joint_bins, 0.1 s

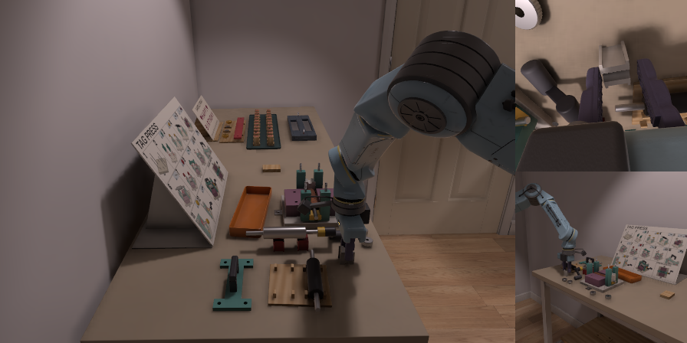R joints -32 58 -42 96 37 56 77, 604 57 35, -1 0 -100, -82 58 1, 33. Torso joints 581. Base. Camera 127 605 529, 76 -51 -41, -57 -82 -3

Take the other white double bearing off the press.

127 126 126 128 125 131 129 117 128 128 128 128
